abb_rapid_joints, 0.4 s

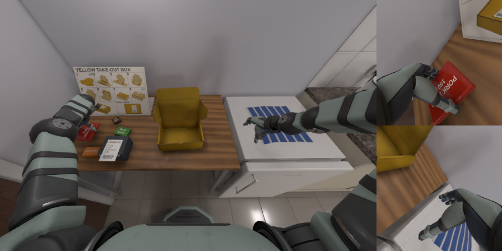R joints 156 18 -16 126 -11 6 -33, 468 -289 158, 0 0 -100, 99 17 0, 81, tips 13 -11 103, 18 88 105, 4 90 106, -11 90 103. L joints 97 35 34 36 62 -6 4, 557 579 55, -1 1 -100, -9 -100 -1, 81, tips 13 11 103, 18 -84 105, 4 -83 105, -11 -84 102. Torso joints 758. Base. Head 0 52. Camera 131 1 634, 62 0 -79, 0 -100 0
T_ROB_R: MoveAbsJ [155.9,18.3,-15.6,126.1,-10.6,5.9,-32.6], vmax, fine, tool0;
T_ROB_R: g_MoveTo 80.6;
T_ROB_R: Set_thumb [12.5,-10.8,103.1];
T_ROB_R: Set_index [17.8,87.9,104.6];
T_ROB_R: Set_middle [3.6,89.5,105.8];
T_ROB_R: Set_ring [-10.8,90.0,102.5];
T_ROB_L: MoveAbsJ [97.1,34.7,34.2,35.6,62.5,-6.5,3.7], vmax, fine, tool0;
T_ROB_L: g_MoveTo 80.6;
T_ROB_L: Set_thumb [13.0,10.8,103.2];
T_ROB_L: Set_index [17.6,-83.5,105.0];
T_ROB_L: Set_middle [3.5,-83.1,105.1];
T_ROB_L: Set_ring [-10.5,-83.9,102.3];
Set_torso [757.6];
Set_base [0.0,0.0,0.0];
Set_head [0.0,51.6];

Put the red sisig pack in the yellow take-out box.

T_ROB_R: MoveAbsJ [155.9,18.3,-15.7,126.1,-10.6,6.0,-32.7], vmax, fine, tool0;
T_ROB_R: g_MoveTo 80.4;
T_ROB_R: Set_thumb [13.0,-10.6,102.6];
T_ROB_R: Set_index [17.2,89.4,103.4];
T_ROB_R: Set_middle [3.6,89.7,105.7];
T_ROB_L: MoveAbsJ [97.5,34.7,34.1,35.8,62.8,-6.5,3.5], vmax, fine, tool0;
T_ROB_L: g_MoveTo 66.6;
T_ROB_L: Set_thumb [12.8,-6.7,106.8];
T_ROB_L: Set_index [17.6,-76.1,106.4];
T_ROB_L: Set_middle [3.6,-74.8,105.2];
T_ROB_L: Set_ring [-10.5,-83.0,102.4];
Set_head [-0.1,51.4];
